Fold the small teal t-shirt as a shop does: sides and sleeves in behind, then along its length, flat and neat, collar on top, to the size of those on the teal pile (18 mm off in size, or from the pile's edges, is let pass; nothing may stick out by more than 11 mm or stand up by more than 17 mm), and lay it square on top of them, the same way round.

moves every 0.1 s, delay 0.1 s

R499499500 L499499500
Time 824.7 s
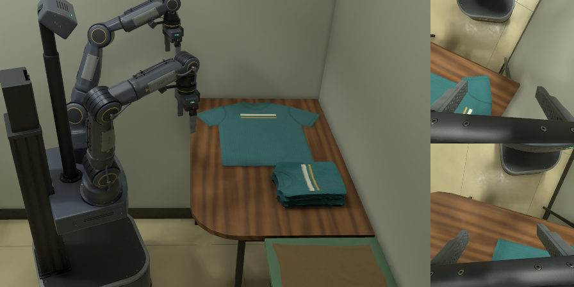C534 R481731630500600500460500592110e419686584 L462715735500600500459500591110e391689726

R499498500 L499498500
R499494500e500495500 L499495500e500495500
R499489500e500489500 L499490500e500489500
R499484500e500484500 L499484499e499483500
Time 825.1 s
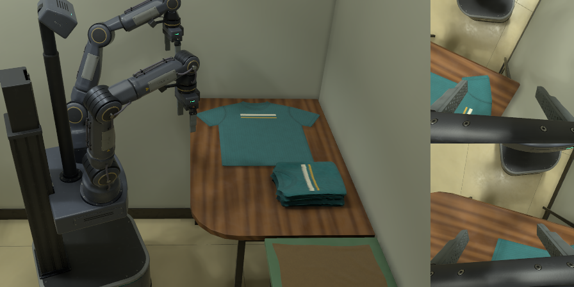C534 R481729630499600500460500592110e419686584 L462714735500600500459500591110e392689726

R499480500e500480500 L499479499e500480500
R499476499e501478500 L499475500e501478500
R499472500e501478501 L499472500e503478496
R499472500e501478501 L499472500e503477495
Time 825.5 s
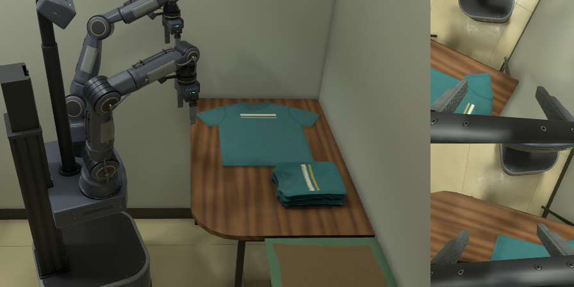C534 R481720630499600500460500592110e419678584 L462704735500600500459500591110e392681726

R499474500e501478501 L499474499e501477496
R499477499e500477500 L499477500e500477500
R499478500e500478500 L499478500e500478502
R498477500e500478500 L499477500e500478501
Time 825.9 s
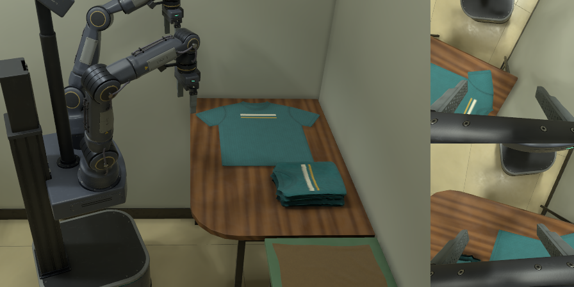C534 R481710630499600500460500591110e419668585 L462694735500600500459500591110e392671724

R499477499e500478501 L498476500e500478499
R499476500e500478501 L499476500e500477499
R499476501e500477501 L499476500e500477500
R499477500e500478500 L499477500e500478501
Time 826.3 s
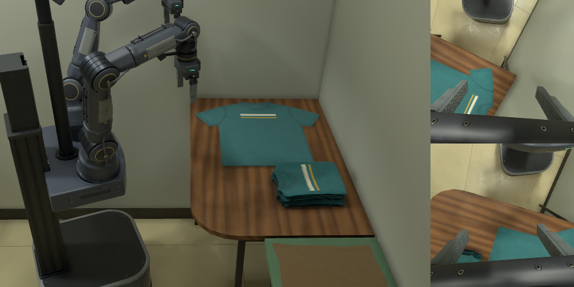C534 R481700630500600500460500591110e419659585 L462684735500600500459500591110e392661724

R499477500e500477500 L499476500e500477501
R499476499e500478500 L499476500e500477499
R498477500e500477500 L499477500e500478501
R499476499e500477500 L498477499e500478502
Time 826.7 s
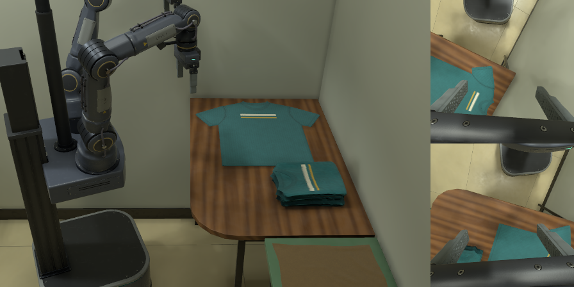C534 R481690630499600500460500591110e419649585 L462675735500600500459500591110e392652724

R499477500e500478500 L498477500e500478502
R499477500e500478500 L499477500e500478501
R499477500e500478501 L499476500e501478499
R499478500e500478500 L499478499e500478501
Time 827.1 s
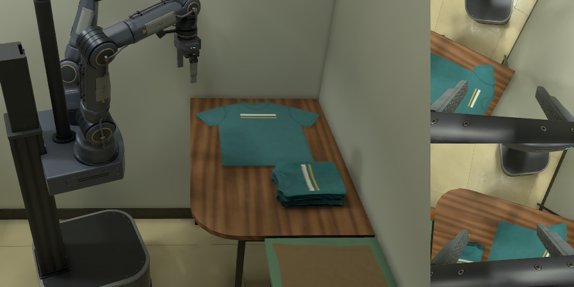C534 R481681630499600500460500592110e419639585 L462665735500600500459500591110e392642725

R498480500e500478500 L499480499e499479504
R499486499e499480499 L499486500e497481504
R499491500e499487500 L498491500e498487502
R499495500
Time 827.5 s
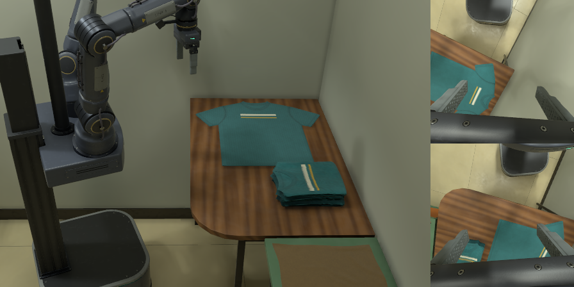C534 R481674630499600500460500592110e419630584 L462658735500600500459500591110e392633726

hold
hold
hold
B501500499
L499499500 B508502492
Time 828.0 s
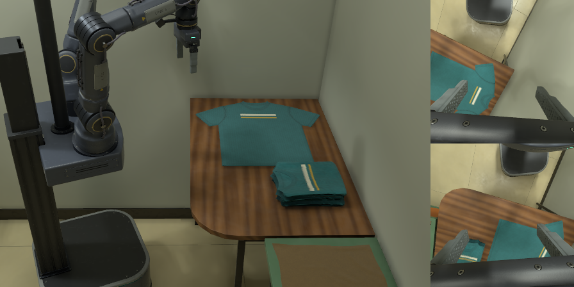C534 R481673630499600500460500592110e419629584 L462658735500600500459500591110e391632726

B521504479
R501500501 B535506464
B548507452
B556508443
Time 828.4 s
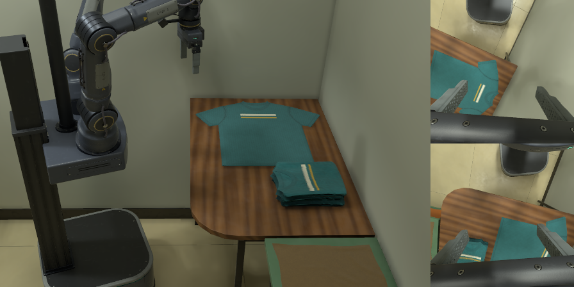C534 R485673628500600500465500594110e422629586 L472657734500600500464500593110e402632729

B561509438
B562509437
B560509440
B555508445
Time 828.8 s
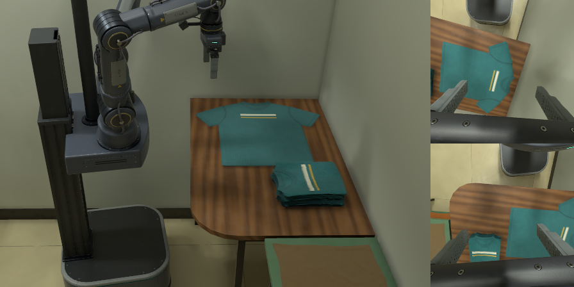C534 R503673621499600500482500598110e432629591 L508658729500600500481500598110e437632735

B545507454
B533505465
B520503479
hold
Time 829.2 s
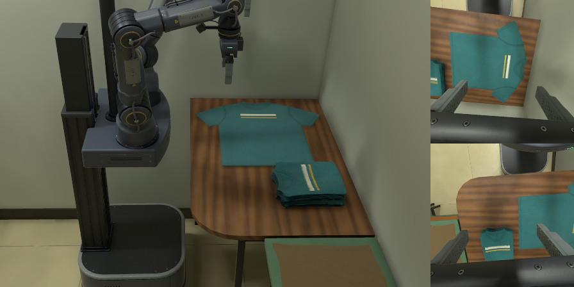C534 R515673614499600500495500600110e439629594 L535658719500600500495500600110e465632735

hold
hold
hold
hold
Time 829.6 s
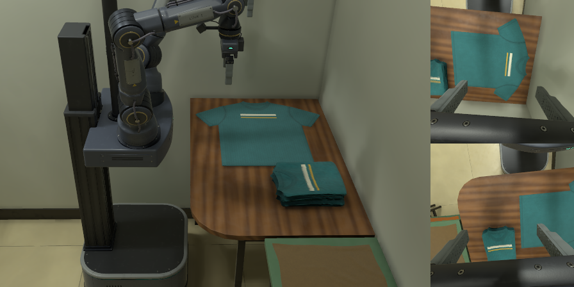C534 R514673613500600500497500600110e440629594 L536657718500600500496500600110e467632735

hold
hold
hold
R500506503500496500460 L498506502500496500460
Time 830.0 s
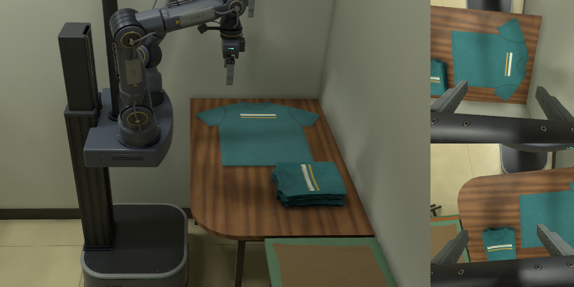C534 R515673613499600500497500600110e441629594 L537658718500600500496500600110e468632735

R502512505500492500460 L498514504500492500460
R503516507500490500460 L498519506501490499460
R504517507500489500500 L497520507501489499500
R504520508500487500460 L497523507501487499460
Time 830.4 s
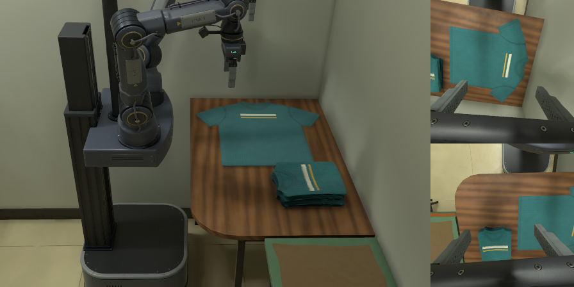C534 R516678614499600500487500599095e442629594 L537663719500600500487500599105e465631737

R504522508500486500464 L497525508501486499460
R505524509500484499500 L497527508501485499468
R505524510500484499500 L497528508501484499500
R505526510500483500500 L497530509501483499500
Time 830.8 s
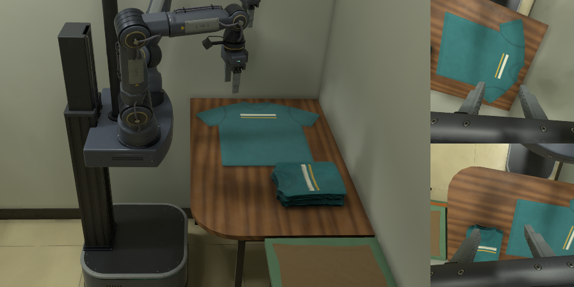C534 R519687618499600500468500595070e444629594 L536673722501600502468498595047e461630740

R506528511500482500500 L497531510501482499500
R506528511500482500500 L497532510501482499500
R506528511500482499500 L496533510501482499500
R506528511500482499500 L496533509501482498500
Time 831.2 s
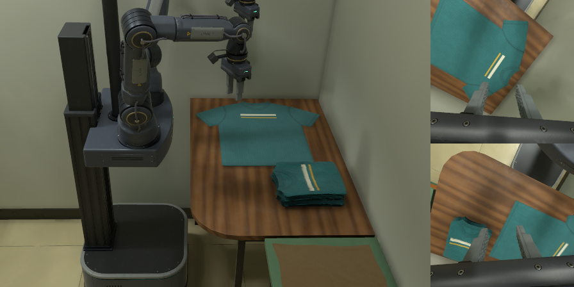C534 R522699622499600500445500583044e449629595 L535687726501600504445497583044e458630741

R506529511500481500500 L496533509501481498500
R507530512500481500500 L497534510501481499500
R507530512501481500500 L497534510501481499500
R506530512501481499500 L496535510501481499500
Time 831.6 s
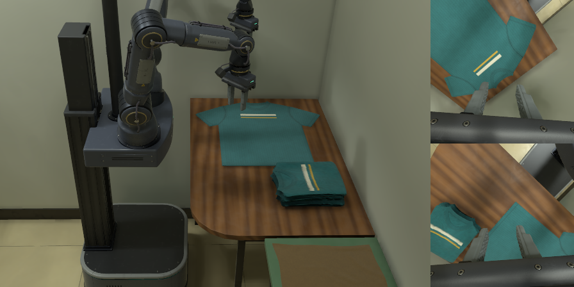C534 R525711626499600499425500566044e456630597 L534701730502600506425498566044e457630742

R506529511500481499500 L496533510501481499500
R506528510500482499500 L497532509501482499500
R506527510500482500500 L497531509501483499500
R506527510500483500500 L497531509501483499500
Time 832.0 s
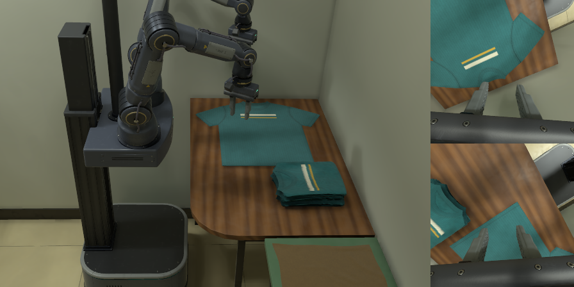C534 R528724631500600500410500543044e465632598 L534715734501600508410498543044e460630742

R505526510500483500500 L497530509501483499500
R505524509500485499500 L497528508501484499500
R505522509500485499500 L497526507501485499500
R504520508500487500500 L497523506501487499500
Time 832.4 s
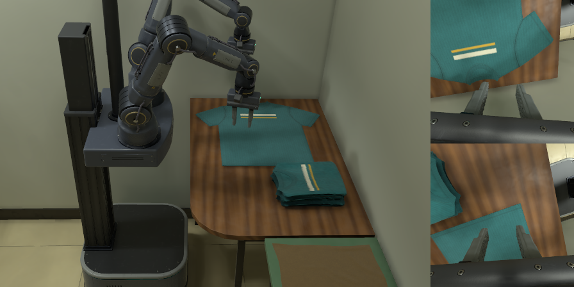C534 R531735635500600500402500520044e474635600 L533728738500600509402498519044e465632740

R503519508500488500500 L497521506501488499500
R503517507501489500500 L498519506501489499500
R503514505501491500500 L498516505501491499500
R502508502500495499500 L498509502500495499500
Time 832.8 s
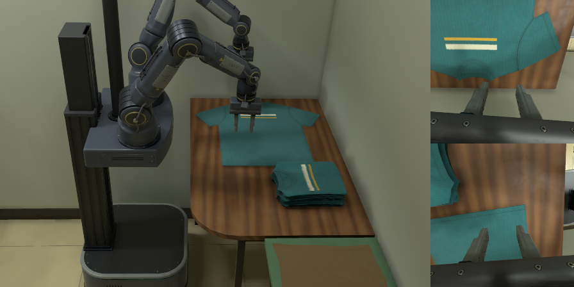C534 R533743638500600500400500502044e481639601 L532738741500599511400499501044e469633739

hold
R498499500 L499499500
R499499500500500500500
R499500500 L499500500
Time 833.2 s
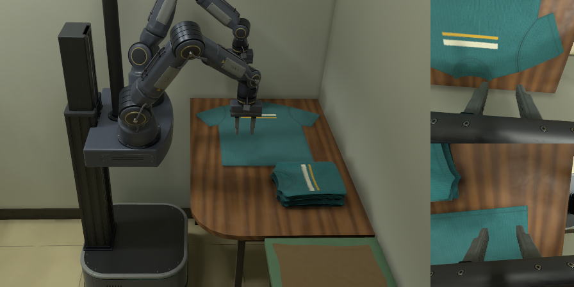C534 R534745639500600500400500497044e483640602 L532740741500599510400500497044e470634738

R499503500 L499504501
R499507501 L499508503
R500512501 L499513506499500500500
R500515502 L498517507
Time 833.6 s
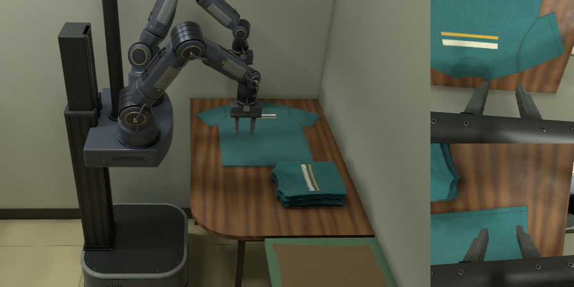C534 R534747639500600500400500497044e484640602 L532742742500599510400500497044e471634738

R500518502 L497521509498500500500
R500520503 L498523511498500500500
R500522503 L498525512498500500500
R501523503 L499526512498500499500
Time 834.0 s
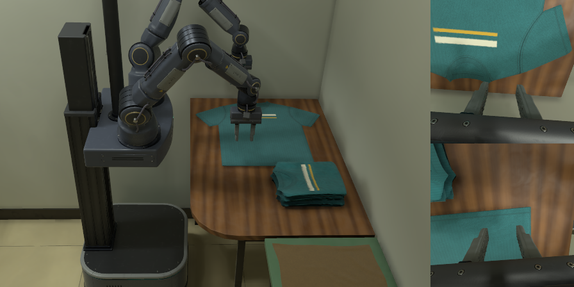C534 R534754640500600500400500497044e488643604 L532751746499600508400500497044e476637740

R501523503 L498527511498500499500
R500523503500499500500 L498527510498500500500
R500524502 L498528509498500500500
R500524501500500500500 L499527508
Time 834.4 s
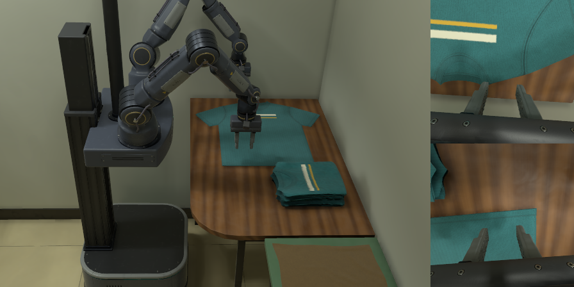C534 R535764641500600500400500496044e495648607 L532762750499600505400500497044e483642743

R500522501 L499525505
R499521501 L499523502
R499518500 L498520501
R499516500 L499518500
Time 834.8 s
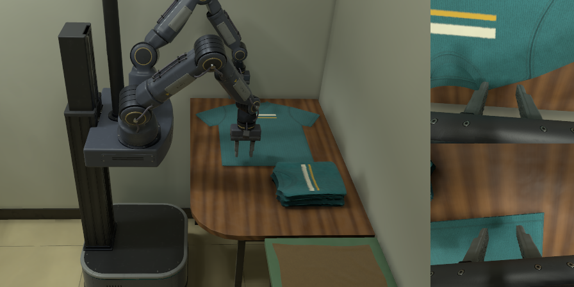C534 R535774642500600500400500496044e500653609 L532773753500600504400500497044e490649745

R499513499 L499515499
R499510499 L499511499
R499505500 L499506500
R499501500
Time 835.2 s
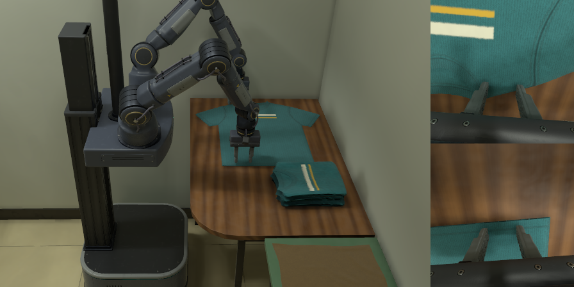C534 R535780642500600500400500496044e503657611 L532780753500600504400500497044e494653745

L499499500499500500500
hold
hold
hold
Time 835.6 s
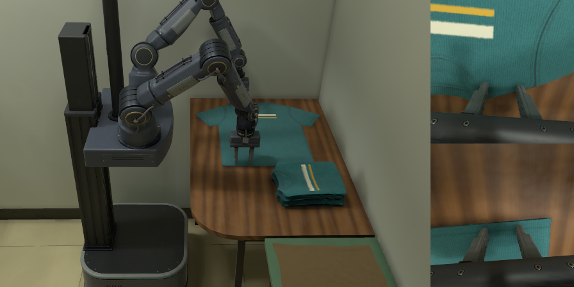C534 R535781642500600500400500496044e504657611 L531781753500600503400500497044e494653746

hold
L499499499
hold
R499499499
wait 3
R499500500
R499501500 L499500500
R499502500 L499501500
R499502500 L499502500
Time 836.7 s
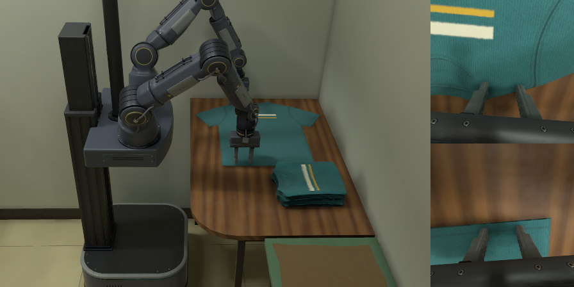C534 R535781642500600500400500496044e504657611 L531781753500600503400500497044e494653746

R499502500 L499502499
R499502500 L499502499
R499502500 L499502500
R499502499 L499502500
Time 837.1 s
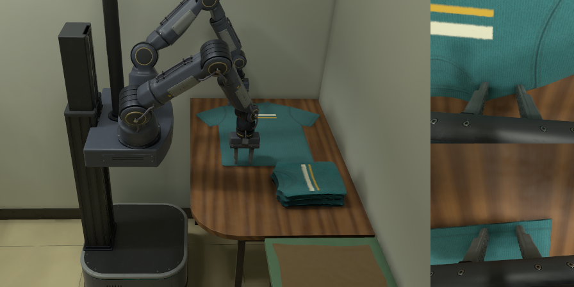C534 R535782642500600500400500496044e504658611 L531782753499600503400500497044e495654746

R499502499 L499502500
R499502500 L499502500
hold
hold
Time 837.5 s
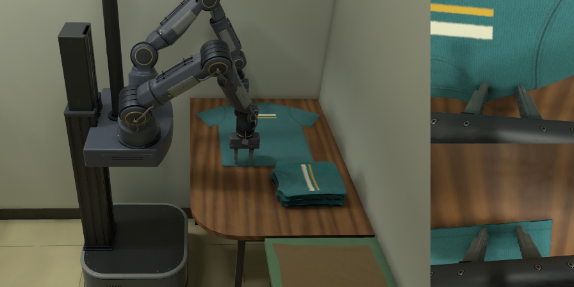C534 R535782642500600500400500496044e505658612 L531782753500600503400500497044e495654746

L499502500
hold
R499502499500500500495 L499502500501500500496
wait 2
L499501500
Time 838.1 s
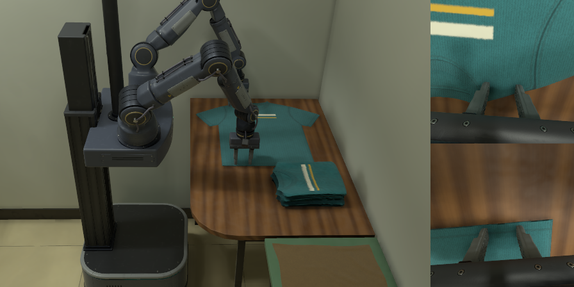C534 R535782642500600500400500496044e505658612 L531782753500600504400500497040e495654745

hold
R499501500
R499501500500500500496 L499502500500500500495
hold
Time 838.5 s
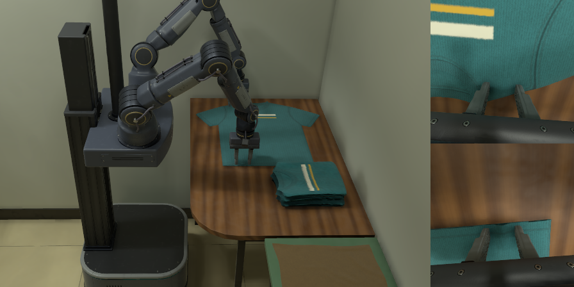C534 R535782642500600500400500496036e505658612 L532782753500600504400500497036e495654745

R499502499 L498501500
hold
R499502499501500500496 L499502500500500500496
hold
R499502499500500500500
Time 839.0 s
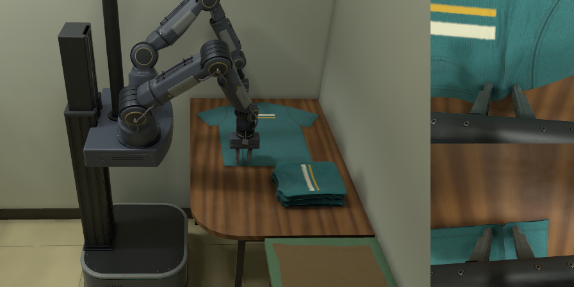C534 R535782642500600500400500496032e505658611 L532782753500600503400500497032e495654746

hold
R499502500500500500495 L498501500500500501496
hold
L499502500
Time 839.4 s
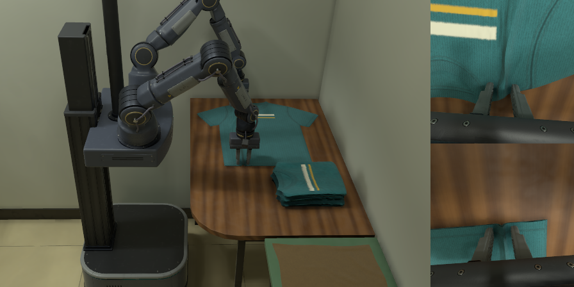C534 R535782642500600500400500496028e505658611 L531782753500600503400500497028e495654746

R499501499
R499502499500500500496 L499502500500500500496
hold
hold
